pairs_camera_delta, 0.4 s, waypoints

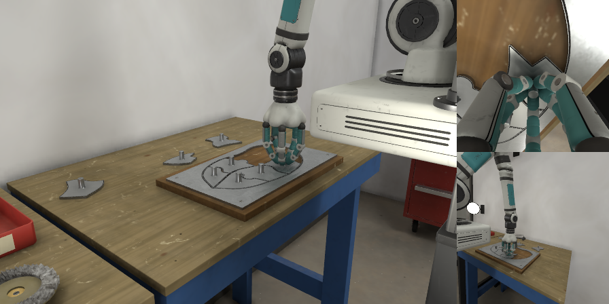R 142 15 988, 1 95 32, 37 29 -88, 14, tips 0 -14 146, 14 -4 147, 9 12 147, -8 12 147, -13 -4 147. Base. Camera 380, -1 -95 -32

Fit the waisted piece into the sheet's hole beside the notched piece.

position x=-9 y=-43 z=+1 rotation rx=+0.1 ry=+0.5 rz=+0.3 grip=+25 thumb thumb_x=+0 thumb_y=-15 thumb_z=+0 index index_x=+13 index_y=-5 index_z=+0 middle middle_x=+8 middle_y=+10 middle_z=-1 ring ring_x=-8 ring_y=+10 ring_z=+0 little little_x=-14 little_y=-5 little_z=-1 | base forward=+0 left=-1 turn_left=+0.0
